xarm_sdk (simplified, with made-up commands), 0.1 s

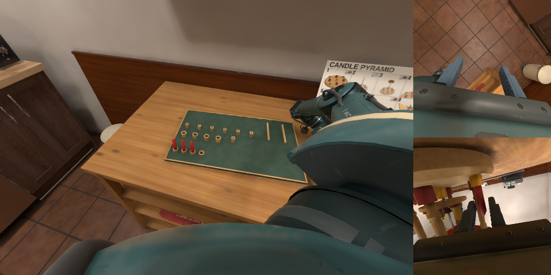R 147 -726 82, -93 -24 -27, 24 -97 0, 25. L 485 273 343, 12 40 -91, 96 -27 0, 70. Base. Head -34 46. Camera 96 -45 550, 57 -39 -72, -56 -83 0
right.set_servo_cartesian([146.6, -726.1, 82.3, 179.8, 74.5, 13.9])
right.set_gripper_position(192)
left.set_servo_cartesian([485.3, 273.4, 343.2, 179.8, -24.5, 74.3])
left.set_gripper_position(537)
base.move(0.0, 0.0, 0.0)
head.move(-34.3, 45.9)

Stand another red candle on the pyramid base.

right.set_servo_cartesian([172.1, -716.2, 88.4, 181.3, 73.2, 15.9])
left.set_servo_cartesian([485.2, 273.3, 343.1, 179.8, -24.5, 74.3])
base.move(-0.1, -0.1, 0.0)
